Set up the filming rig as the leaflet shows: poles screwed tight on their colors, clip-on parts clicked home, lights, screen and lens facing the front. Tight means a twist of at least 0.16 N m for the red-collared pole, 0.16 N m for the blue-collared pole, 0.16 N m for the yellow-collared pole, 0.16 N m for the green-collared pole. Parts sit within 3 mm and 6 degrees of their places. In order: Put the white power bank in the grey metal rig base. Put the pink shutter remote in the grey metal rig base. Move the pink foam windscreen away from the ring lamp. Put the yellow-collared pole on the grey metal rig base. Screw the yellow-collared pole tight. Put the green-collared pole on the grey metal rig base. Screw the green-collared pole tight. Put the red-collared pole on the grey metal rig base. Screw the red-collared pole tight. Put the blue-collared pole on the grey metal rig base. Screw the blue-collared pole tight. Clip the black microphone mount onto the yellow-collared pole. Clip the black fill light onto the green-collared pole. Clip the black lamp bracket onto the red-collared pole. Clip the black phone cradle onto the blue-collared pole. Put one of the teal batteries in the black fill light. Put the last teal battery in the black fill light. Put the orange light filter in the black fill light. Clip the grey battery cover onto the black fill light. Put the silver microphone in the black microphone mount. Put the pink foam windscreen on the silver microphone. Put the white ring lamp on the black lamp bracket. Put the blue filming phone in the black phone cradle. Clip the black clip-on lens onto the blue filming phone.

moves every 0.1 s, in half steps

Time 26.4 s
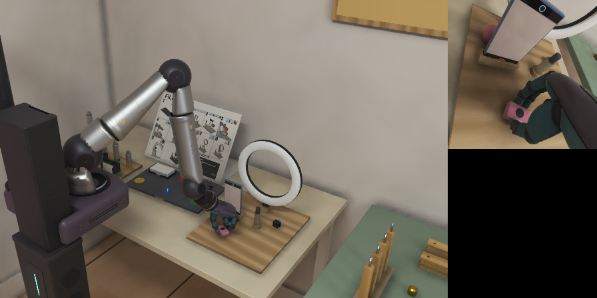C528 R503748575500600500590500544024t514525624i524564626m506566625r490540561l479540555e464612578

R497470499
R499468498r500501497l500500498
R499470498
R499474498
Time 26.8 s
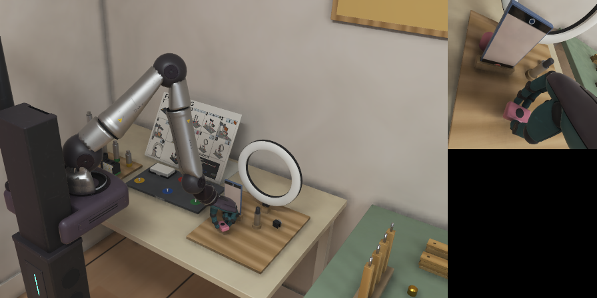C528 R503742575500600500590500544024t514525624i524564626m507566625r491540558l479540553e461607576

Rt503513497r499501499l500501499
hold
hold
Rr500501499l500501499
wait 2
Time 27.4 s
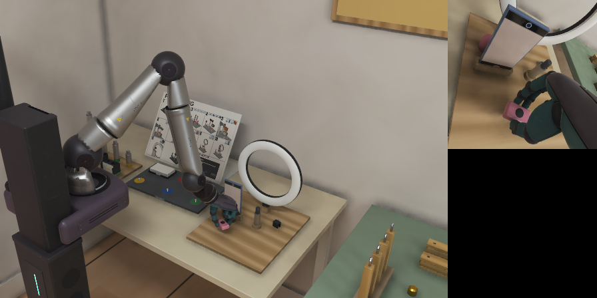C528 R503741575500600500590500544025t515525624i524564626m507566625r490542557l478542551e460606575

R493490513r500502499
R485484528500496500500
R467482544500492500500
R448486552500488500500
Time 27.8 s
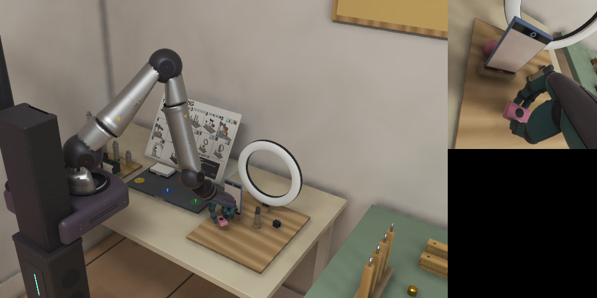C528 R501739579500600500589500546025t515525624i524564626m507566625r490543556l478542551e457604577

R423492551500486500500
R405496551503482501500
R398496555503478501500
R401498562503474501500
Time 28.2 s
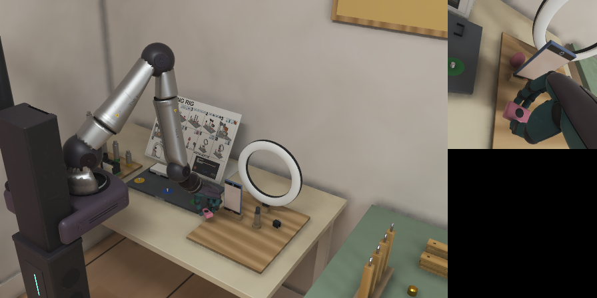C528 R487738588500600501584500554024t515525624i524564626m507566625r490543556l478542551e451601584

R421498579501472502500
R447498595501472502500
R477498609501474502500
R503498615500476500500
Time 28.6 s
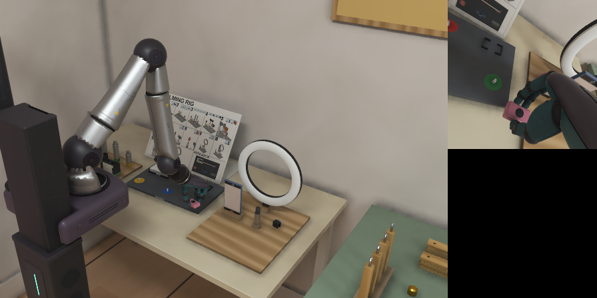C528 R476738604499600501574500567024t515525624i524564626m507566625r490543556l478542551e445601590

R523498619500480500500
R532498619500482500500e492512524
R535498617503484501500e501516520
R535500612503484501500
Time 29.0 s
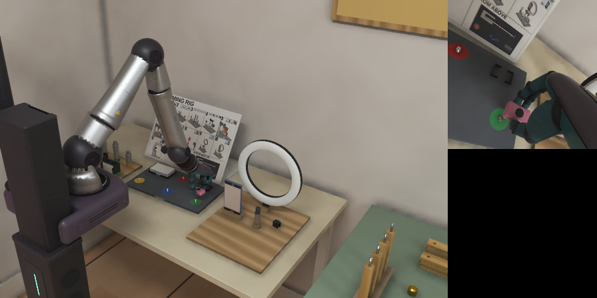C528 R480738622499600500567500575024t515525624i524564626m507566625r490543556l478542551e443602595

R530504602503486501500
R523508592502488499500
R513514577500492500500
R503518563500494500500
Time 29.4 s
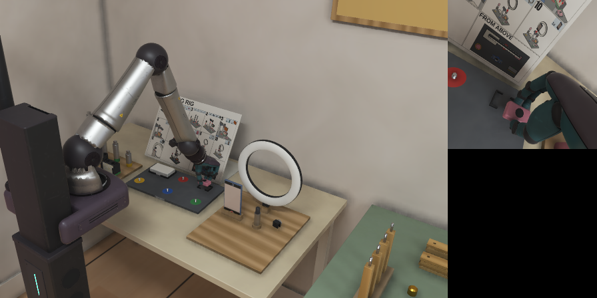C528 R485740641498600501560500580024t515525624i524564626m507566625r490543556l478542551e446606597

R500522543500496500500
R498524526502496499500
R498518510
hold
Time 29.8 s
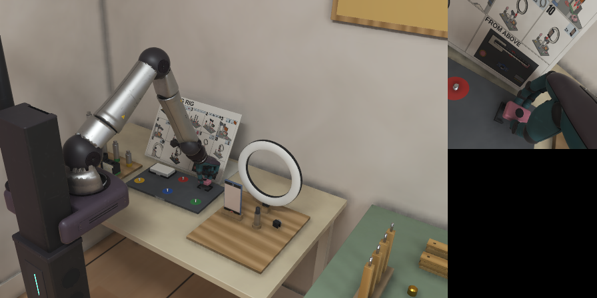C528 R485744647498600501558500581024t515525624i524564626m507566625r490543556l478542551e447611601

hold
hold
R499498498
hold
R497502499504500494500
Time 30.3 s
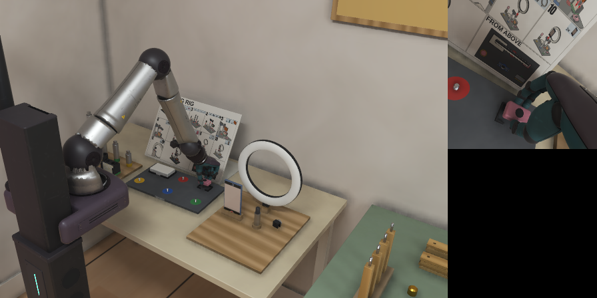C528 R485744647498600501558500582024t515525624i524564626m507566625r490543556l478542551e447611602

R495504496510502484500
R495508494516502474500
R495508494521502467500
R498508492518502468500
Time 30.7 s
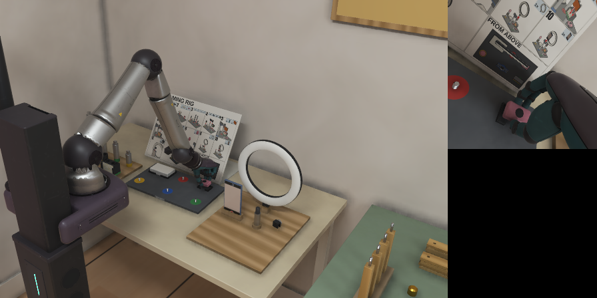C528 R485746647513599511557484580024t515525624i524564626m507566625r490543556l478542551e439615611

R499510494
R501508497
R497506499501500497500
hold
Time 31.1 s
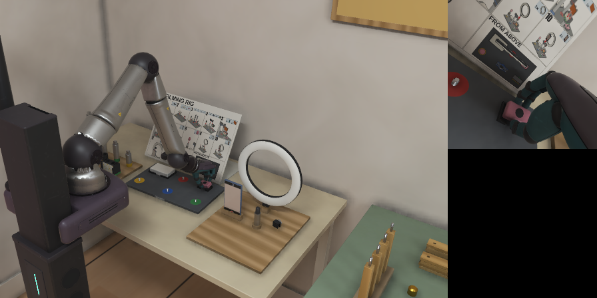C528 R485747647519597513557478579024t515525624i524564626m507566625r490543556l478542551e436619616

R496500500
R498500501502500504500
R500500500505498509500i498490497m499496499
R503502496509498513500
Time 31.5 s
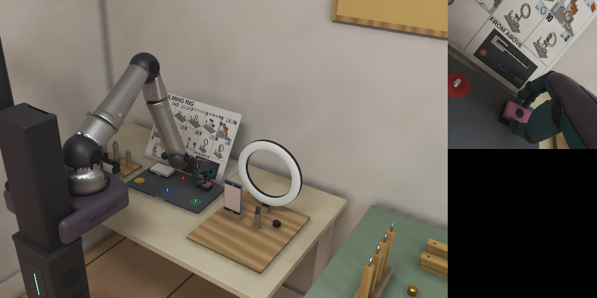C528 R485747647517598515557478579024t515525624i524564626m506566625r490543556l478542551e437619615

R504502495511498517500
R504502494510498515500
R500500491
R498500492499500507500
